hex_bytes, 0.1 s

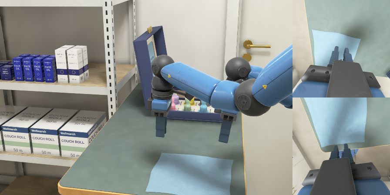R 239 523 1087, -16 98 -7, 23 11 97, 20. L 39 523 1138, -4 100 1, 23 0 97, 20. Base. Camera 661, -1 33 94, 100 2 0

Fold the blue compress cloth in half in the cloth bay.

800800800800800800CAC800800800800800800CAB7FC861803
